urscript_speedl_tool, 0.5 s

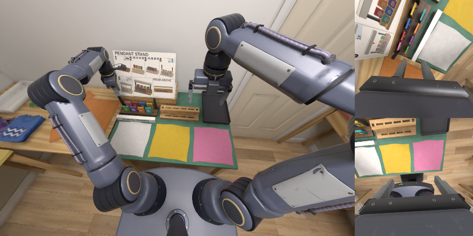R 110 337 317, 0 100 0, 100 0 -9, 110. L -368 507 554, 0 100 0, 27 0 -96, 39. Base. Head 5 55. Camera 758, 0 82 57, 100 0 0

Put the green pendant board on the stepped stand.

speedl(in_tool([0.000, 0.000, 0.000, 0.00, 0.00, 0.00]), a=5) # right
rq_move(0) # right
speedl(in_tool([-0.022, -0.041, 0.124, 0.00, 0.01, 0.62]), a=5) # left
rq_move(200) # left
set_base([0.000, 0.000, 0.000])
set_head([0.00, 0.00])
